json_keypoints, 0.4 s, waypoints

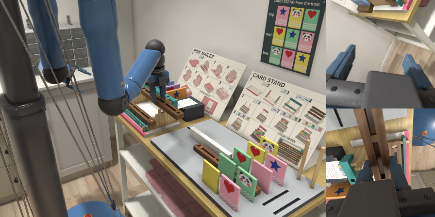R 396 -86 168, 6 1 -100, -98 17 -6, 35. L 300 412 129, 71 -49 -50, -63 -13 -76, 94. Base. Camera -318 -932 666, 59 67 -44, 75 -66 -1
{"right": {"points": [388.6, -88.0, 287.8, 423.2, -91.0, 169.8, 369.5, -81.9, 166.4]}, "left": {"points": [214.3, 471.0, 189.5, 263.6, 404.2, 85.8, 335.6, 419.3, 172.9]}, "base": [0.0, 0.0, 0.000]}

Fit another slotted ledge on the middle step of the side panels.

{"right": {"points": [426.4, 50.7, 279.0, 450.6, 47.8, 159.4, 406.4, 55.3, 158.7]}, "left": {"points": [214.1, 471.1, 189.4, 263.4, 404.2, 85.8, 335.4, 419.4, 172.9]}, "base": [0.0, 0.1, 0.000]}
